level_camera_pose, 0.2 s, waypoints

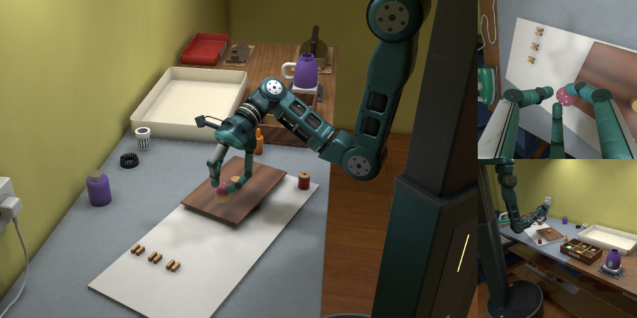R -49 691 995, -34 85 -40, 56 52 64, 27, tips 0 -16 149, 21 12 152, -22 13 152. Base. Camera 1616, 0 53 85, 100 1 0
R488673499466585460556552564027t500500500i500500500m500500500 B500500500

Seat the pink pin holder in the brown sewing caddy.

R483673511461586467566551555012i488493495m511494495
